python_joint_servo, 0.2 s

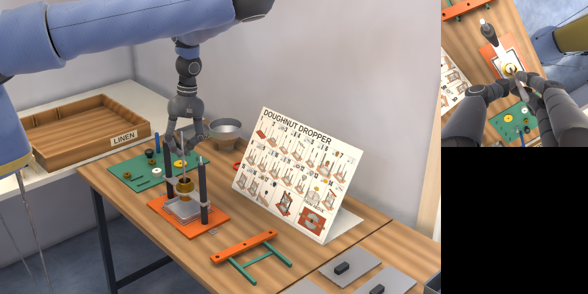R joints 102 36 -121 116 -67 8 23, 615 -181 230, -17 -1 -99, -80 59 13, 0, tips 0 -7 175, 15 11 178, -15 1 174. Torso joints 888. Base. Camera -269 -1366 1036, 58 66 -48, 74 -67 -3
arm.servo_j([1.784, 0.621, -2.119, 2.020, -1.167, 0.138, 0.399])
arm.gripper.move(0.000)
arm.move_thumb(0.000, -0.007, 0.175)
arm.move_index(0.015, 0.011, 0.178)
arm.move_middle(-0.015, 0.001, 0.174)
torso.move(0.888)
base.move(0.000, 0.000, 0.000)

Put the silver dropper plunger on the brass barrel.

arm.servo_j([1.763, 0.617, -2.131, 2.009, -1.150, 0.115, 0.393])
arm.move_thumb(0.000, 0.017, 0.161)
arm.move_index(0.015, -0.018, 0.162)
arm.move_middle(-0.015, -0.014, 0.165)
